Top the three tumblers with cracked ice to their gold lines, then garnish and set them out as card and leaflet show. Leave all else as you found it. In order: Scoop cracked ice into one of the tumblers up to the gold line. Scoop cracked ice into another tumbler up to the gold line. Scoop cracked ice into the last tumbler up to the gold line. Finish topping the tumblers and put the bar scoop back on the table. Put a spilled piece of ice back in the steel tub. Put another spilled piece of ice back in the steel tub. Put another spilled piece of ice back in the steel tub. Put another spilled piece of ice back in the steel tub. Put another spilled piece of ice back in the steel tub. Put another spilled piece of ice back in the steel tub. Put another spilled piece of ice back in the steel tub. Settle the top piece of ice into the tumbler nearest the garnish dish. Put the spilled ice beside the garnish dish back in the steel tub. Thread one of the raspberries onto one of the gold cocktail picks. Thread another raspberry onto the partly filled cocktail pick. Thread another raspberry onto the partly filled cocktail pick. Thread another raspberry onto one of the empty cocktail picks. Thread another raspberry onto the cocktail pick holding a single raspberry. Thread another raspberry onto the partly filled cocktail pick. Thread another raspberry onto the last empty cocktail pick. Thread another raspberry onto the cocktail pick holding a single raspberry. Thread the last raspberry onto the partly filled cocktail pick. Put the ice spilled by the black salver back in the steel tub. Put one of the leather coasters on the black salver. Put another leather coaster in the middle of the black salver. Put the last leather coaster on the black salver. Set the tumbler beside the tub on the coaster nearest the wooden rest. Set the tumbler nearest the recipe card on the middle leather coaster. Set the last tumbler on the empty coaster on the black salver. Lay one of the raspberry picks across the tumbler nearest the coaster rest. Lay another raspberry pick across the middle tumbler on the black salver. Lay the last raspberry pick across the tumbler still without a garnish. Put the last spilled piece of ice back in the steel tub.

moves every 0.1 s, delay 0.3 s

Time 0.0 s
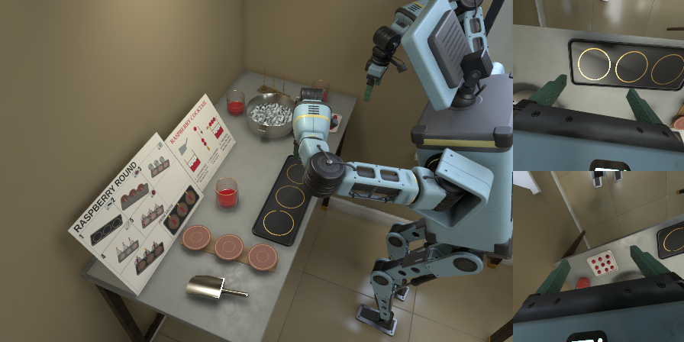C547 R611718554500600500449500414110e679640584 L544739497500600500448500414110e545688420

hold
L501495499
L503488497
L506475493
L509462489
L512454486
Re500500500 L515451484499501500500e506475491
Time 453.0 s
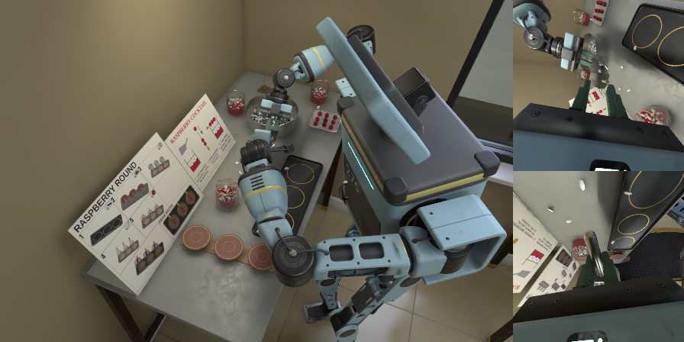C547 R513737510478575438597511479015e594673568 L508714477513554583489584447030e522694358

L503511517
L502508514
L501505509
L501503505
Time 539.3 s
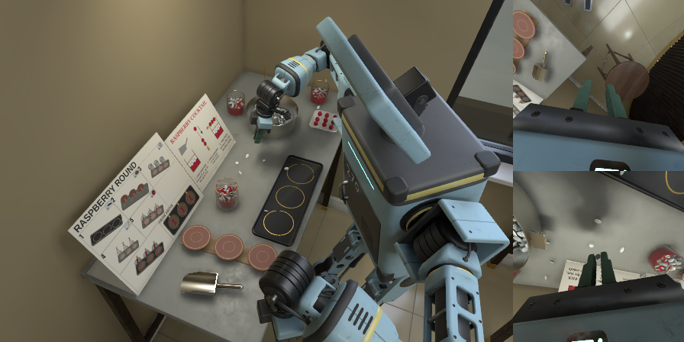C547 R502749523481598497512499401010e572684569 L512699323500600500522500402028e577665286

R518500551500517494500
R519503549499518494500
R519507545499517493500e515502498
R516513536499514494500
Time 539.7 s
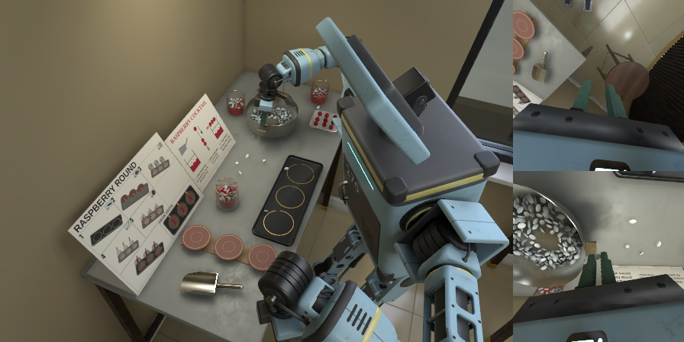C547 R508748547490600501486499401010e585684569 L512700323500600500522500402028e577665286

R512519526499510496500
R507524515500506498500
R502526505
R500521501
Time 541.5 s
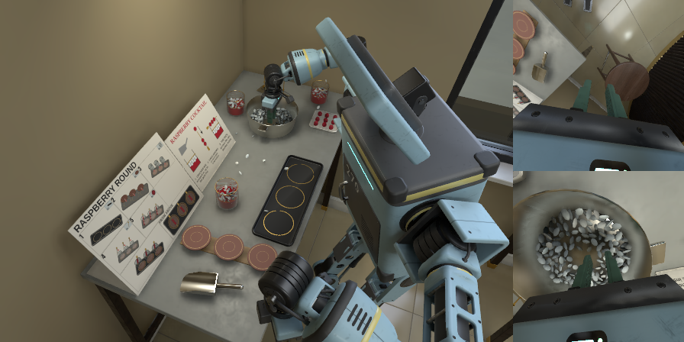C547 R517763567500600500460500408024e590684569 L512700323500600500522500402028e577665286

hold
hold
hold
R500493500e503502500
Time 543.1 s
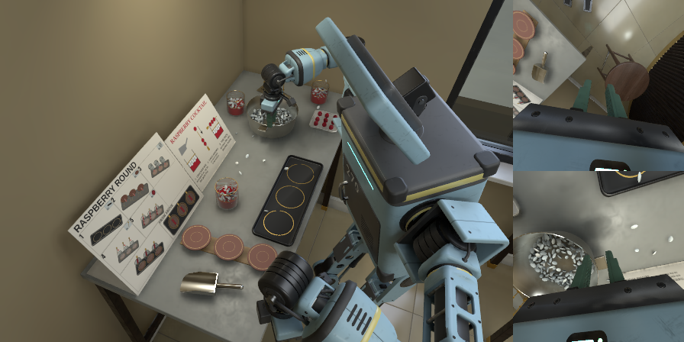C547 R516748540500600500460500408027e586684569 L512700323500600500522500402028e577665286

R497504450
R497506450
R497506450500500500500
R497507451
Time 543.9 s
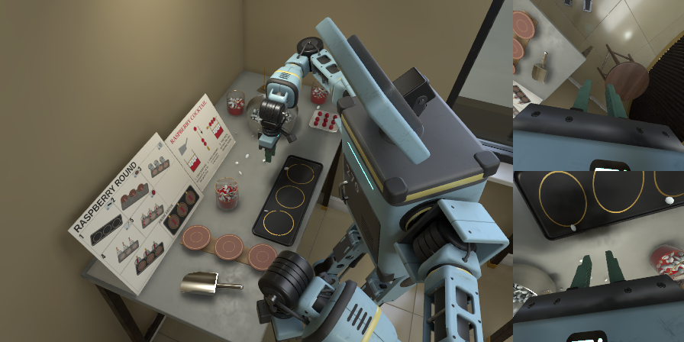C547 R514752496500600500460500408027e547684563 L512700323500600500522500402028e577665286

R497512452
R497513454
R497512457
R497509468e478506467
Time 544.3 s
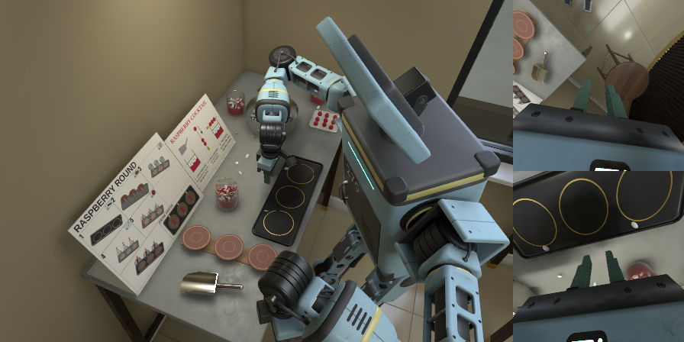C547 R513757473501600500460500408027e522685548 L512700323500600500522500402028e577665286

R498506480e487502479
R499503491
hold
R500500500
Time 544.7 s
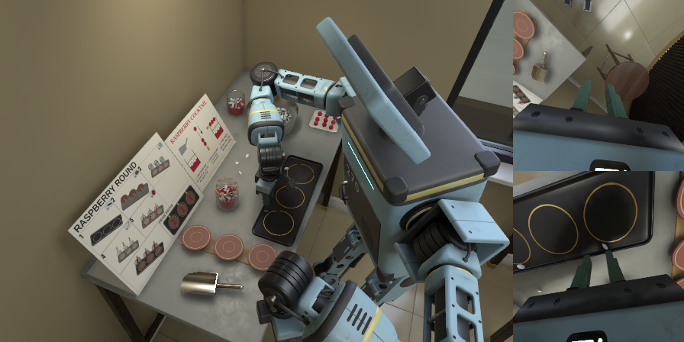C547 R512762455501600500460500408027e508689530 L512700323500600500522500402028e577665286

hold
R500501500
R500506500
R501511499
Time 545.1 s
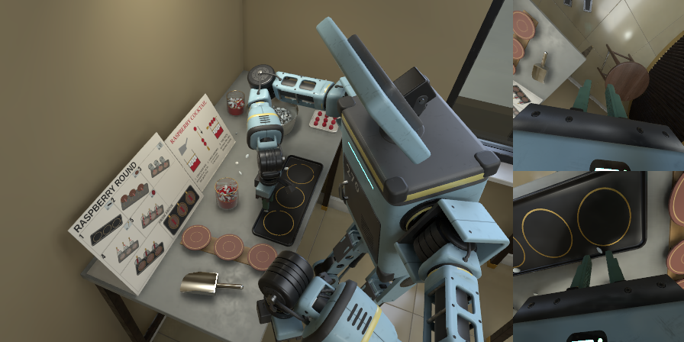C547 R511763453501600500460500408027e506689527 L512700323500600500522500402028e577665286

R501515499
R500517500
R500514500
R500510500
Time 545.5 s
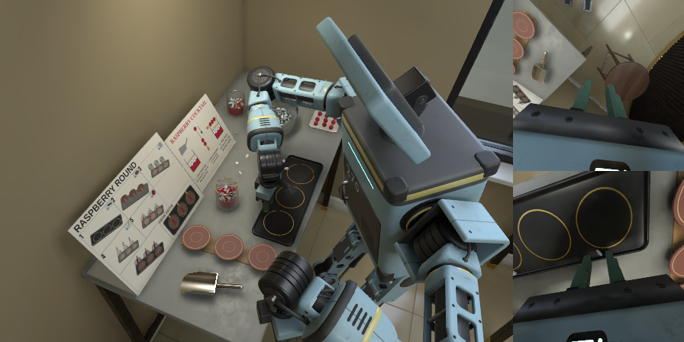C547 R512765452501600499460500408027e506691527 L512700323500600500522500402028e577665286

hold
R500501500
hold
hold
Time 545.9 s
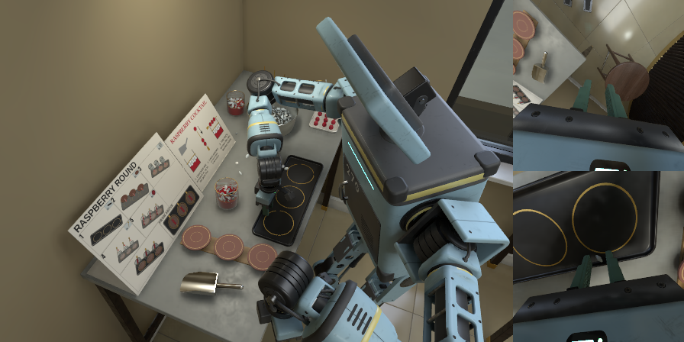C547 R512772452501600500460500408027e506694526 L512700323500600500522500402028e577665286

R500501500
R500503500
R500504500
R500504500
R500503500
R500503500
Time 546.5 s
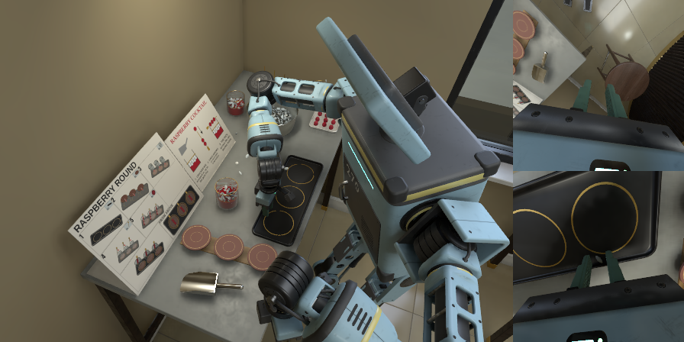C547 R512772452501600499460500408027e506695526 L512700323500600500522500402028e577665286

R500504500
R500504500
R500504500
R500504500
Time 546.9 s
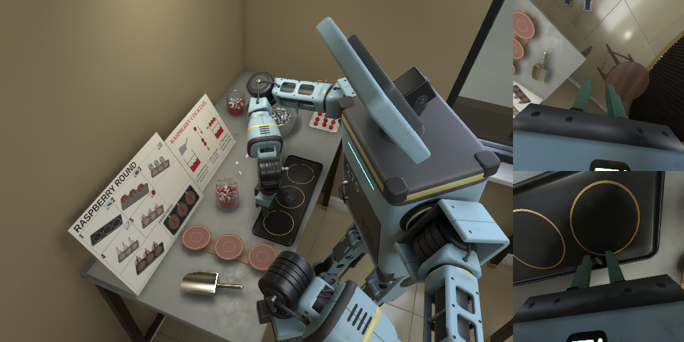C547 R512774452501600499460500408027e506696526 L512700323500600500522500402028e577665286

R500504500
R500500500
hold
hold
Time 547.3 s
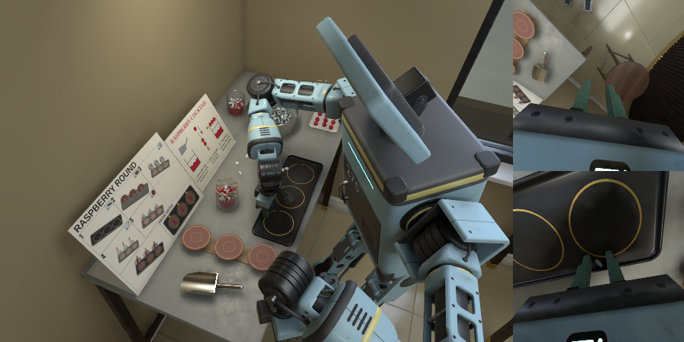C547 R512775452500600499460500408026e506697526 L512700323500600500522500402028e577665286

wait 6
R500500500500500501497
hold
R500500500500500500497
hold
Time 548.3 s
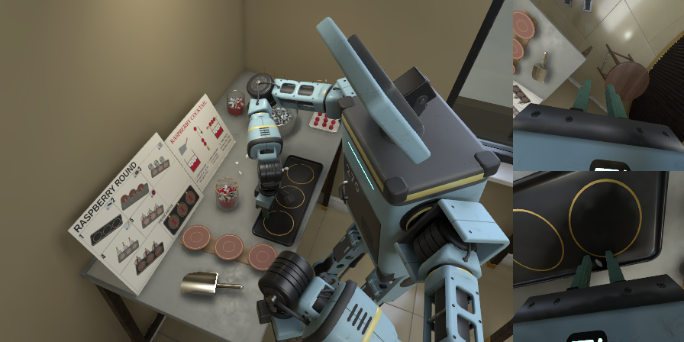C547 R512775452501600499460500408027e506697526 L512700323500600500522500402028e577665286

R500500500500500500497
hold
R500500500500500500497
hold
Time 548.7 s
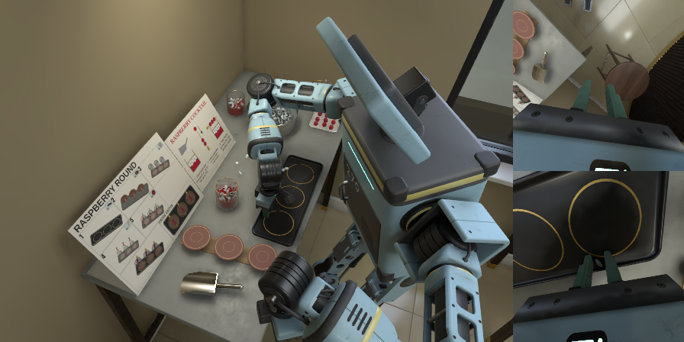C547 R512775452500600499460499408022e506697526 L512700323500600500522500402028e577665286

R500500500500500500497
hold
R500500500500500500497
hold
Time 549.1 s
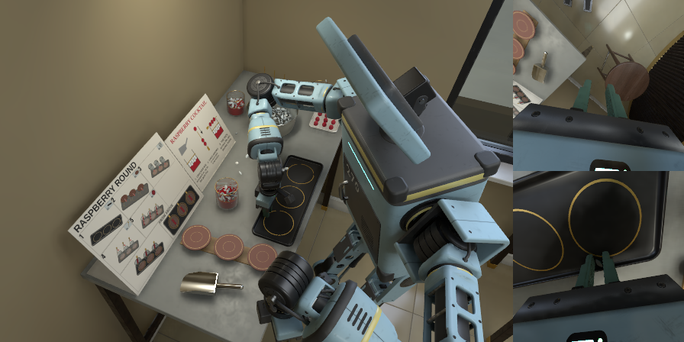C547 R512775452500600499460499408016e506697526 L512700323500600500522500402028e577665286

hold
hold
hold
hold
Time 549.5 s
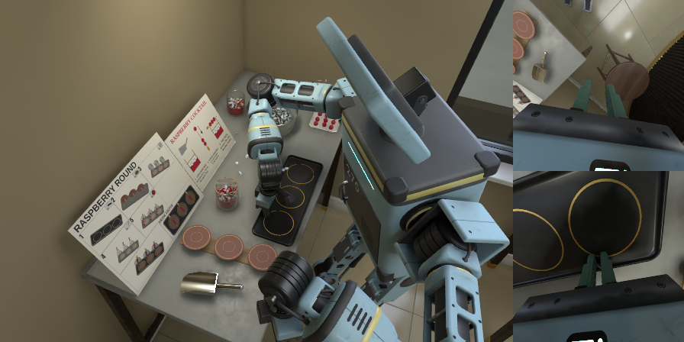C547 R512775452500600499460499408010e506697526 L512700323500600500522500402028e577665286

hold
R499500500
hold
hold
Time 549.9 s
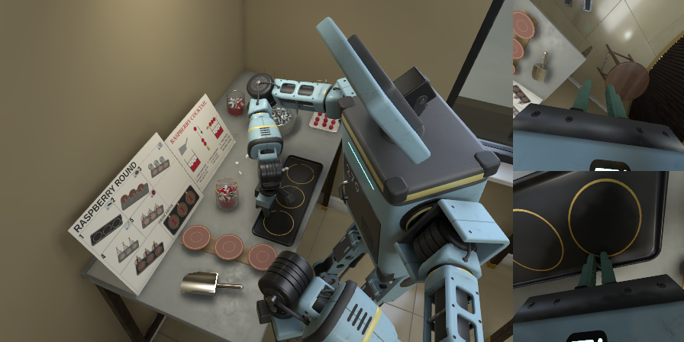C547 R512775452500600499460499408010e506697526 L512700323500600500522500402028e577665286

R500500500500500500503
hold
R500500500500500500497
hold
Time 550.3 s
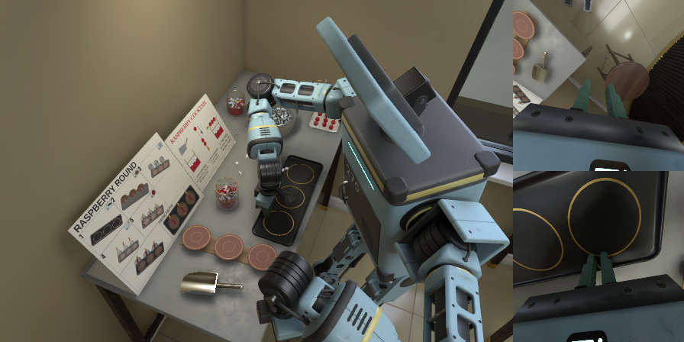C547 R511775452500600499460499408010e506697526 L512700323500600500522500402028e577665286

hold
hold
hold
hold
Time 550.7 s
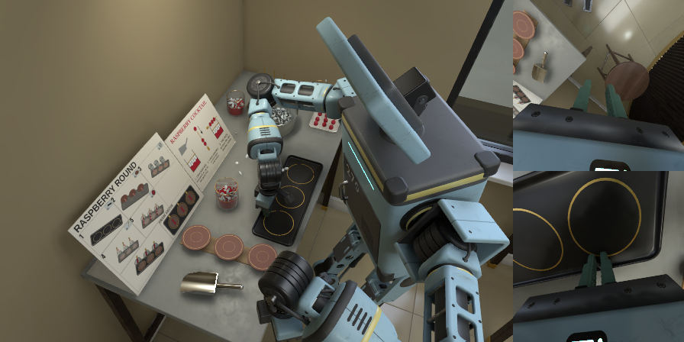C547 R511775452500600499460499408009e506697526 L512700323500600500522500402028e577665286

hold
R500500500500500500503
R500500500500500500503
R500500500500500500503
R500500500500500500497
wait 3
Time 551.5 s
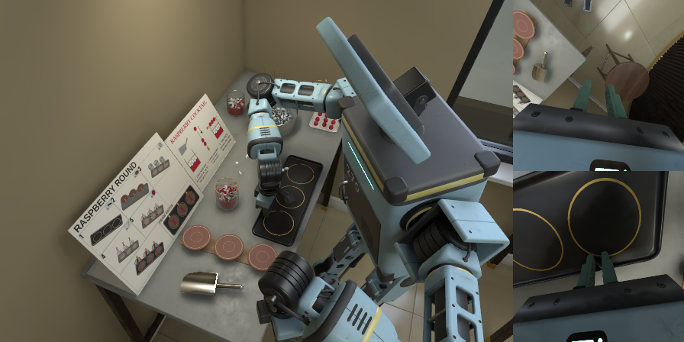C547 R511775452500600499460499408013e506697526 L512700323500600500522500402028e577665286

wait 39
R500495500
R500490500
R500489500
R500490500
R500493500
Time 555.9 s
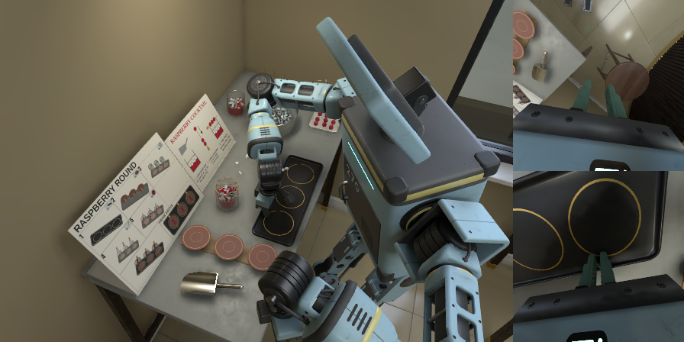C547 R511775452500600499460499408009e506696526 L512700323500600500522500402028e577665286

hold
hold
hold
hold
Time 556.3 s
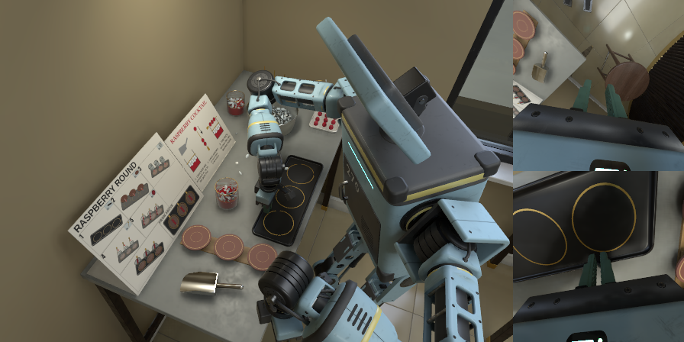C547 R511771452500600499460499408009e506694526 L512700323500600500522500402028e577665286

hold
hold
hold
hold
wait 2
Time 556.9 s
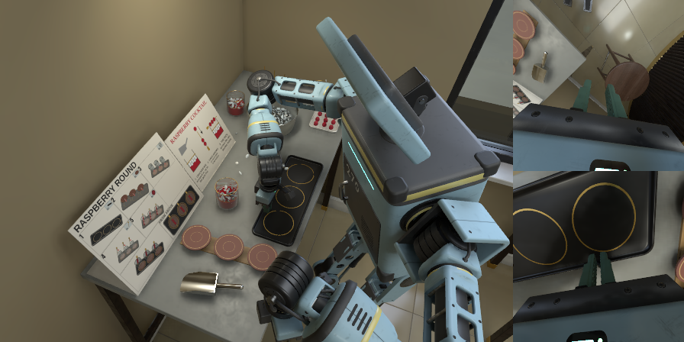C547 R511770452500600499460499408009e506694526 L512700323500600500522500402028e577665286

R500496501
R500490503
R500485512
R501482524
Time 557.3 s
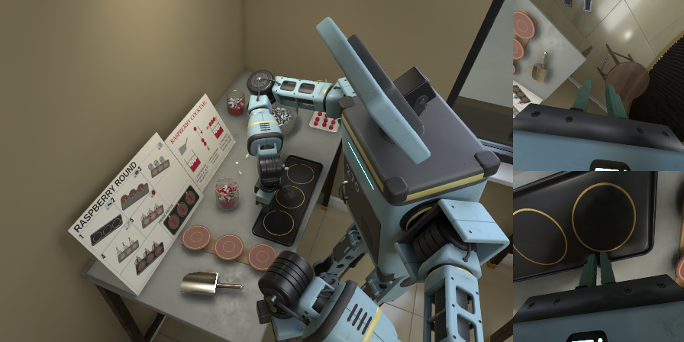C547 R511770452500600499460499408009e506694526 L512700323500600500522500402028e577665286

R501483536
R501484545
R502485550
R502486550
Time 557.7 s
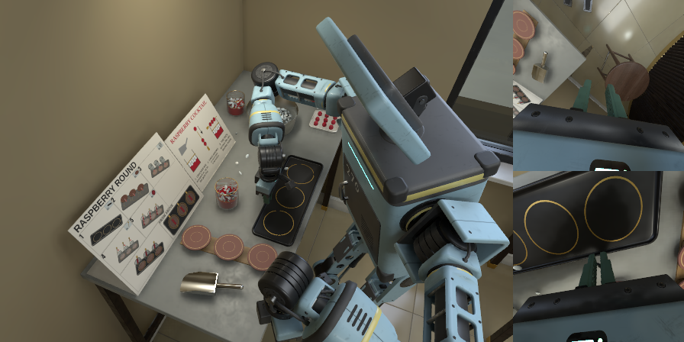C547 R511763460500600499460499408009e510690533 L512700323500600500522500402028e577665286

R503487550501500499500
R502487550
R502487550500500499500
R503488550
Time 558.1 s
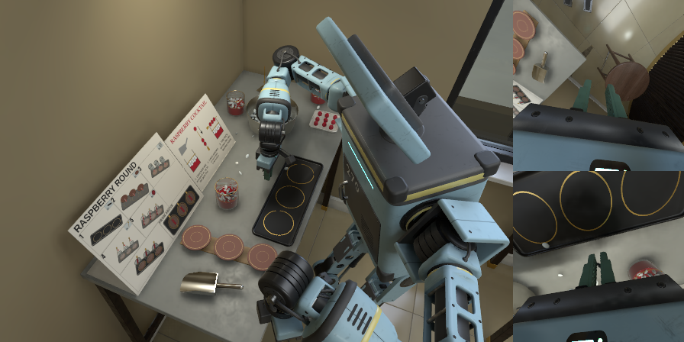C547 R512757482499600500460499408009e528686553 L512700323500600500522500402028e577665286

R503490551500500500500
R503491551e554500513
R504493551e551502508
R503494551500500500500e546504504
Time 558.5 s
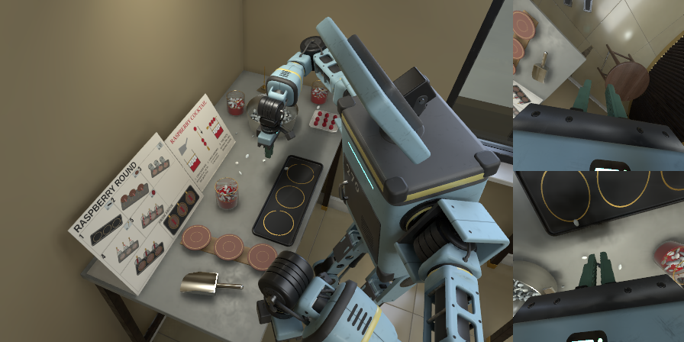C547 R513751505500600500460500408009e553683566 L512700323500600500522500402028e577665286

R503496551
R504498551
R504501552
R504503552500500501500e525502497
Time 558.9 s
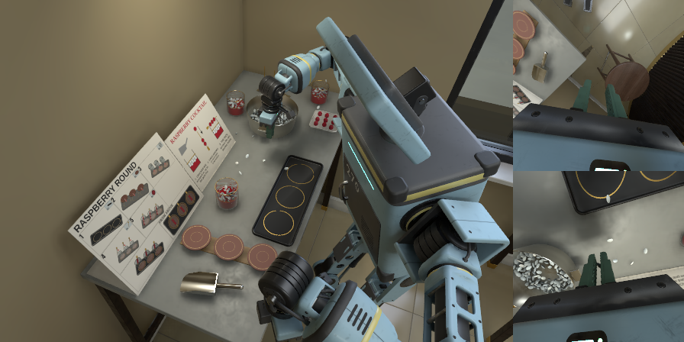C547 R514748525500600500460500408009e576684570 L512700323500600500522500402028e577665286

R504505551e520504497
R504508548e513502498
R503514539e506500499
R502519529e501500500
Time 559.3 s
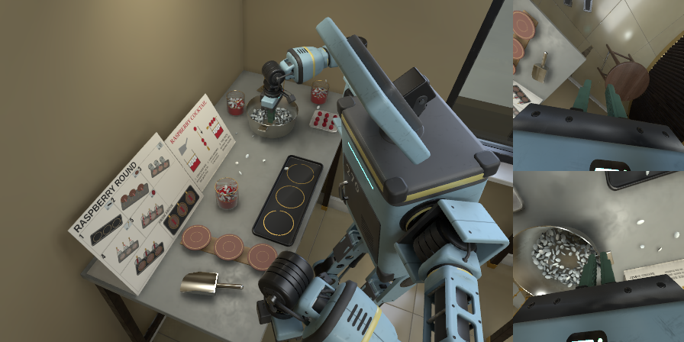C547 R516748551500600500460500408009e589684569 L512700323500600500522500402028e577665286

R501524516e498502500
R500525505
R500521501
R500513500
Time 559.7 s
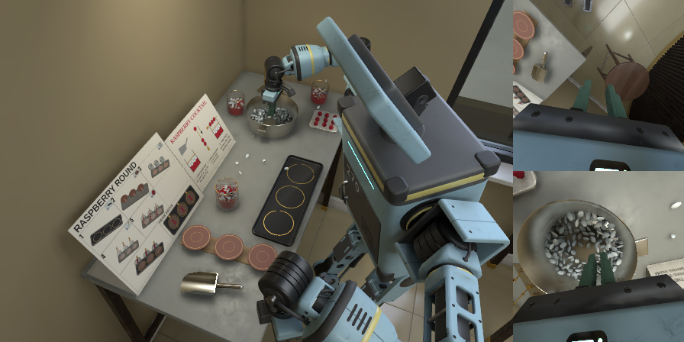C547 R518755567500600500460500408009e593684568 L512700323500600500522500402028e577665286

hold
R500501500
hold
hold
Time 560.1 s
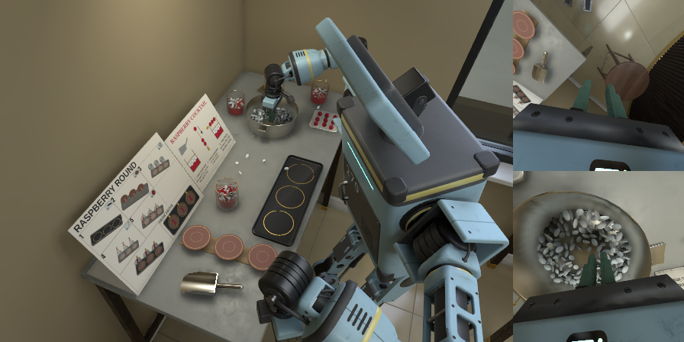C547 R518763567500600500460500408009e591685569 L512700323500600500522500402028e577665286

R500500500500500500515
hold
hold
hold
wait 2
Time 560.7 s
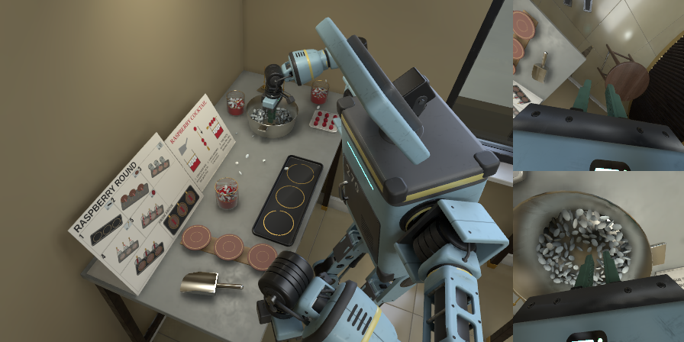C547 R518763567500600500460500408023e591685569 L512700323500600500522500402028e577665286

hold
hold
hold
hold
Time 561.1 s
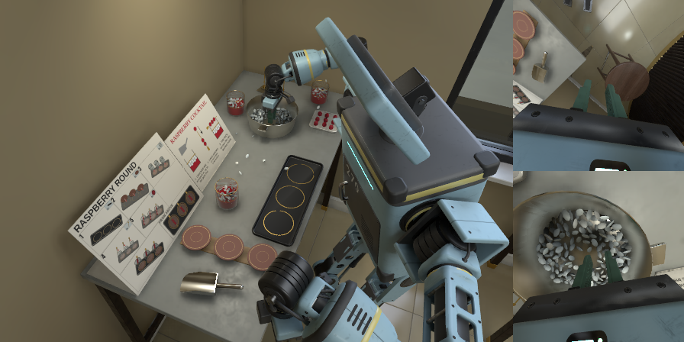C547 R518763567500600500460500408024e591685569 L512700323500600500522500402028e577665286

hold
hold
hold
R500492500
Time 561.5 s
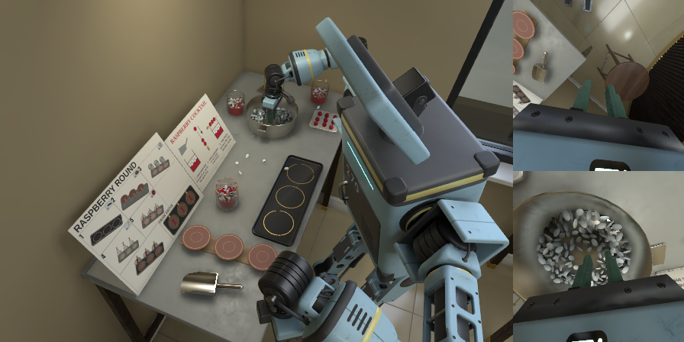C547 R518763567500600500460500408024e591685569 L512700323500600500522500402028e577665286

R500483499500500500503
R499473494e506501499
R498467486
R495473473
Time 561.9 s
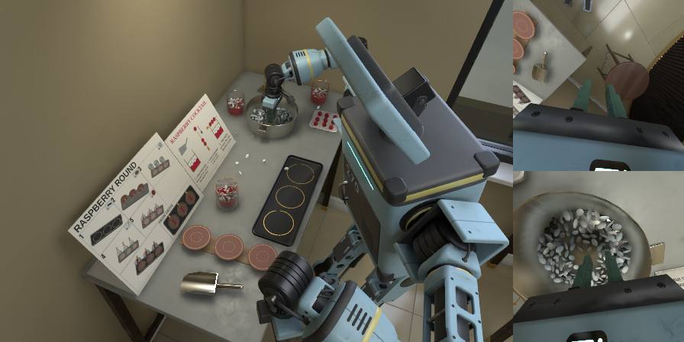C547 R518762567499600500460500408024e591684568 L512700323500600500522500402028e577665286

R493484461500500499504
R491495453e482501503
R491503449e476502503
R491510449e469500502
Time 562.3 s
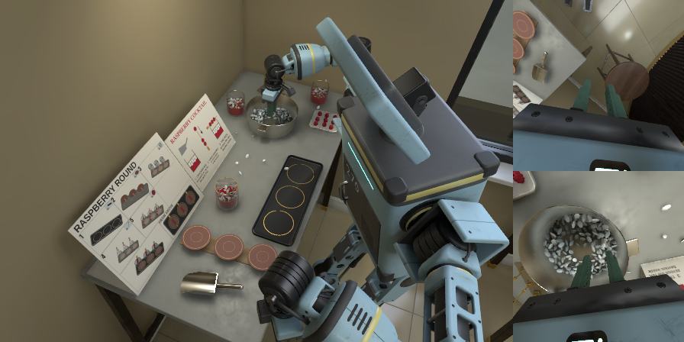C547 R517750561499600501460500408027e593684568 L512700323500600500522500402028e577665286

R491516451e465499501
R491520454500500500500
R492521459
R495517470
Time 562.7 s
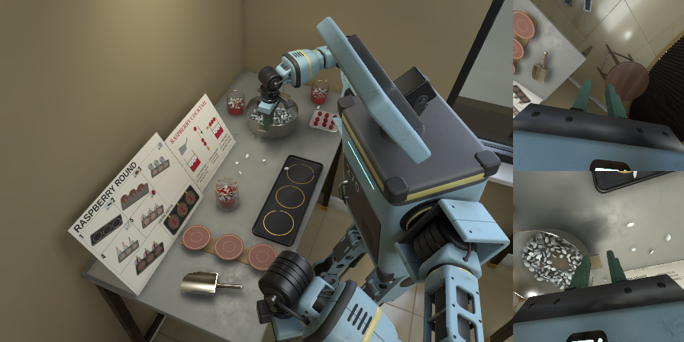C547 R513749542500600501460500408031e582684569 L512700323500600500522500402028e577665286

R497512481
R498506491
R500502497500500500500
hold
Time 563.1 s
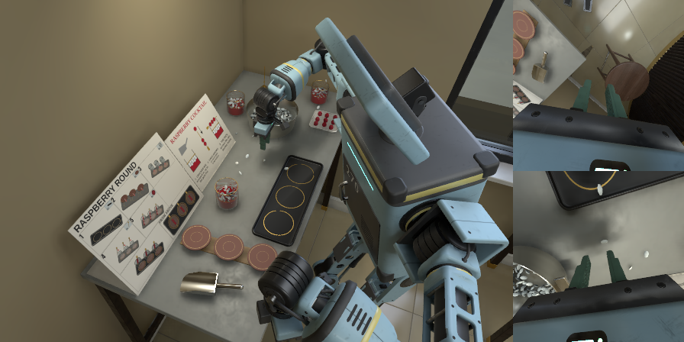C547 R509759521500600500460500408031e566684569 L512700323500600500522500402028e577665286

hold
R500506501
R500513500
R499519499
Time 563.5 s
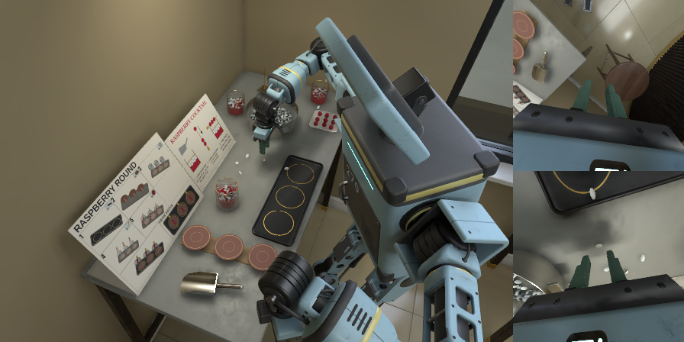C547 R509761518500600500460500408031e563684568 L512700323500600500522500402028e577665286

R500522499
R500520500
R500517501
R500512500
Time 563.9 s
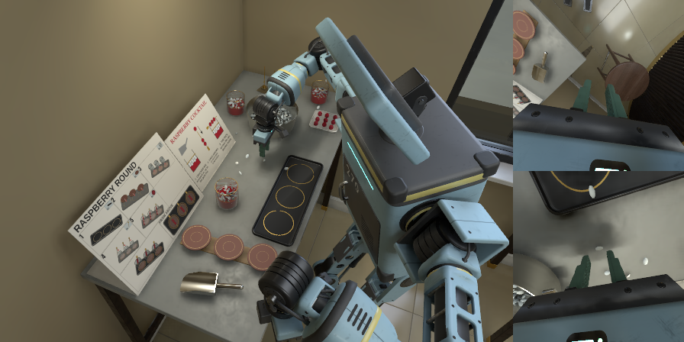C547 R509766518500600500460500408031e561684568 L512700323500600500522500402028e577665286

R500508500
R500504500
hold
hold
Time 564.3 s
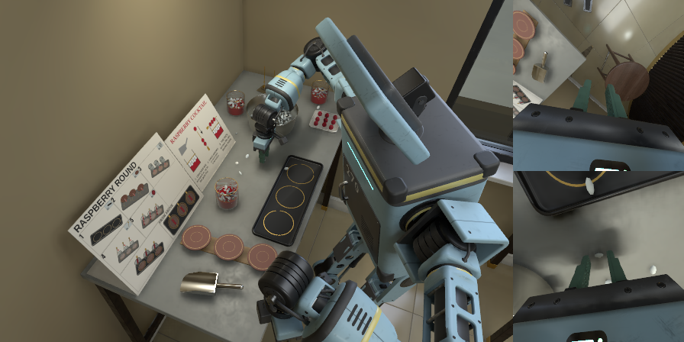C547 R509773518500600500460500408031e558685567 L512700323500600500522500402028e577665286

hold
R500501500
R500502500
R500503500
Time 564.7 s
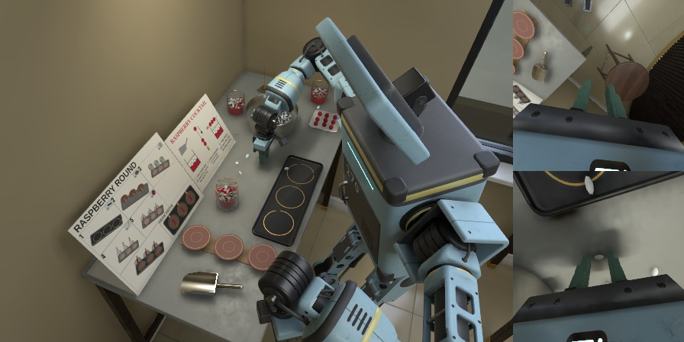C547 R509774518500600500460500408031e558685567 L512700323500600500522500402028e577665286

R500504500
R500504500
R500504500
R500503500
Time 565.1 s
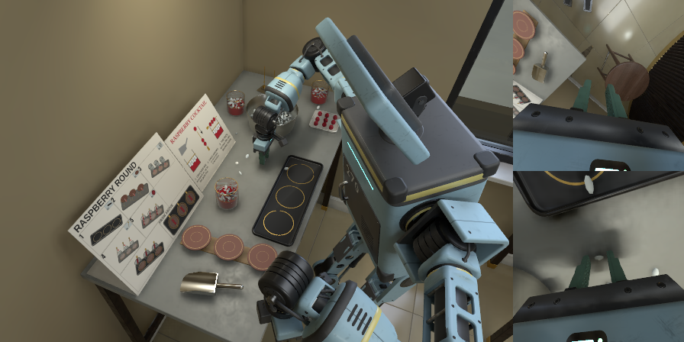C547 R509775518500600500460500408031e557685567 L512700323500600500522500402028e577665286

R499503500
R500500500
hold
hold
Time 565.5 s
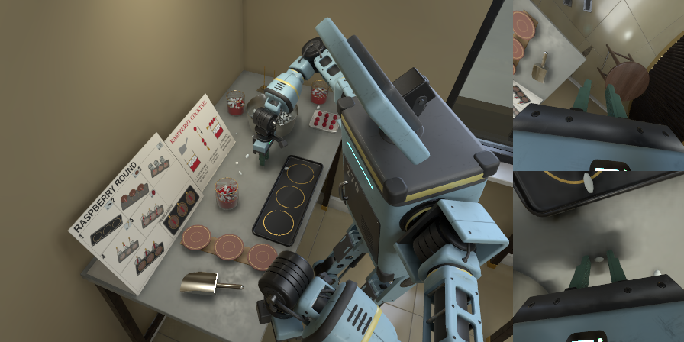C547 R509776518500600500460500408031e557685567 L512700323500600500522500402028e577665286

hold
hold
hold
hold
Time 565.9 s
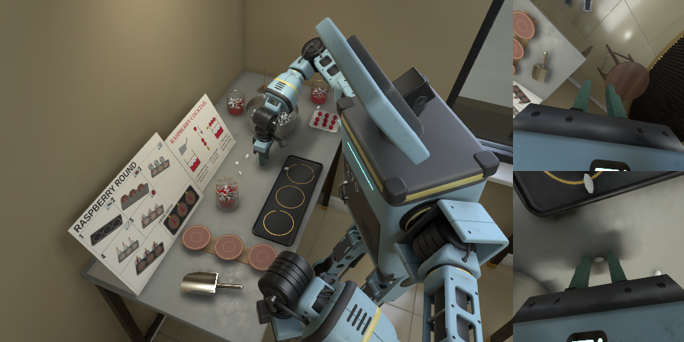C547 R509776518500600500460500408031e557685567 L512700323500600500522500402028e577665286

hold
hold
R499500500500501500497
hold
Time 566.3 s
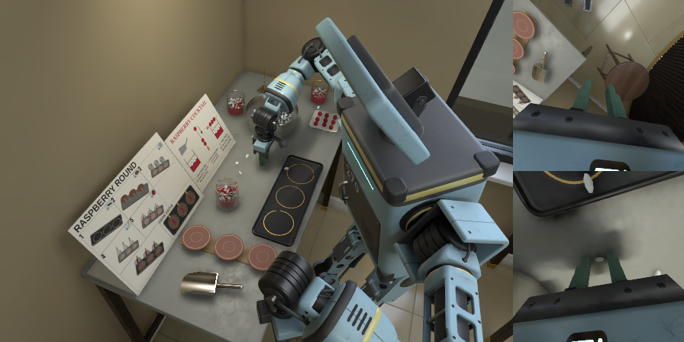C547 R509776518500600500460500408031e557685567 L512700323500600500522500402028e577665286

R500500500500500500497
hold
R500500500500500500497
hold
